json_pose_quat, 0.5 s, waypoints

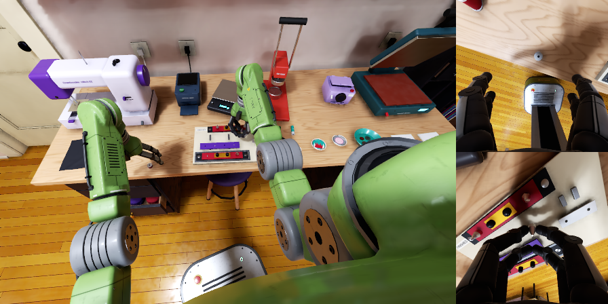R 563 -270 59, -8 11 -99, -79 -62 -1, 9, tips 18 -12 146, 18 14 146, -18 7 144, -18 -7 144. L 535 146 95, 0 0 -100, 0 -100 0, 126, tips 18 74 147, 18 -74 147, -18 -74 147, -18 74 147. Camera 100 -27 697, 51 -20 -84, -37 -93 0
{"right": {"position": [0.563, -0.270, 0.059], "rotation": [0.033, -0.898, 0.436, 0.061], "gripper": 0.009, "thumb": [0.018, -0.012, 0.146], "index": [0.018, 0.014, 0.146], "middle": [-0.018, 0.007, 0.144], "ring": [-0.018, -0.007, 0.144]}, "left": {"position": [0.535, 0.146, 0.095], "rotation": [0.001, -1.000, 0.000, 0.001], "gripper": 0.126, "thumb": [0.018, 0.074, 0.147], "index": [0.018, -0.074, 0.147], "middle": [-0.018, -0.074, 0.147], "ring": [-0.018, 0.074, 0.147]}}

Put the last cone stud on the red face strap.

{"right": {"position": [0.524, -0.173, 0.072], "rotation": [0.005, -0.997, 0.029, 0.067], "gripper": 0.000, "thumb": [0.018, -0.005, 0.144], "index": [0.018, 0.004, 0.143], "middle": [-0.018, 0.004, 0.142], "ring": [-0.018, -0.004, 0.142]}}
